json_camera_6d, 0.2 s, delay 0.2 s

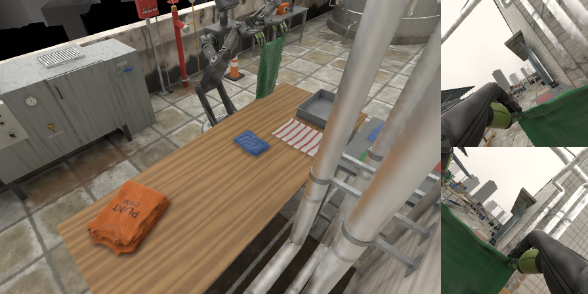R 290 -695 1649, 52 85 10, 56 -25 -79, 0, tips 13 40 126, 21 52 126, 5 52 126, -12 47 121, -28 49 109. L 458 -818 1769, 53 84 9, -53 24 81, 0, tips 14 -39 125, 22 -50 126, 4 -53 126, -12 -47 122, -28 -49 109. Base. Camera 1113, -4 -73 -68
{"right": {"position": [0.290, -0.695, 1.649], "rotation": [0.649, -0.464, 0.603, 0.557, -0.250, -0.792], "gripper": 0.000, "thumb": [0.013, 0.040, 0.126], "index": [0.021, 0.052, 0.126], "middle": [0.005, 0.052, 0.126], "ring": [-0.012, 0.047, 0.121], "little": [-0.028, 0.049, 0.109]}, "left": {"position": [0.458, -0.818, 1.769], "rotation": [-0.659, 0.479, -0.580, -0.534, 0.245, 0.809], "gripper": 0.000, "thumb": [0.014, -0.039, 0.125], "index": [0.022, -0.050, 0.126], "middle": [0.004, -0.053, 0.126], "ring": [-0.012, -0.047, 0.122], "little": [-0.028, -0.049, 0.109]}, "base": [0.000, 0.000, 0.000]}

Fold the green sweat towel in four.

{"right": {"position": [0.282, -0.681, 1.683], "rotation": [0.647, -0.470, 0.600, 0.591, -0.189, -0.784], "gripper": 0.000, "thumb": [0.019, 0.077, 0.108], "index": [0.019, 0.032, 0.117], "middle": [0.005, 0.040, 0.120], "ring": [-0.012, 0.047, 0.122], "little": [-0.028, 0.049, 0.109]}, "left": {"position": [0.450, -0.804, 1.804], "rotation": [-0.659, 0.482, -0.577, -0.568, 0.183, 0.803], "gripper": 0.000, "thumb": [0.019, -0.074, 0.108], "index": [0.019, -0.032, 0.117], "middle": [0.005, -0.041, 0.120], "ring": [-0.012, -0.048, 0.122], "little": [-0.028, -0.050, 0.109]}, "base": [0.000, 0.000, 0.000]}
